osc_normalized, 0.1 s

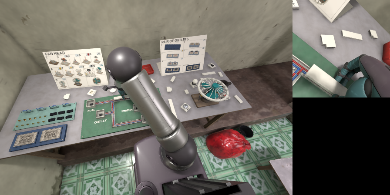R 538 217 872, -21 -1 -98, 98 6 -21, 21, tips 14 24 125, 23 61 125, 6 60 125, -10 43 56, -22 41 51. Base. Camera 11 141 1608, 54 -11 -84, -20 -98 0

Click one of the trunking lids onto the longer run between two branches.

[0.001, 0.002, -0.011, 0.000, 0.000, 0.000, 0.87, 0.000, 0.000, 0.000, 0.000, 0.000, 0.000, 0.000, 0.000, 0.000, 0.000, 0.000, 0.000, 0.000, 0.000, 0.000, 0.000, 0.000, 0.000]
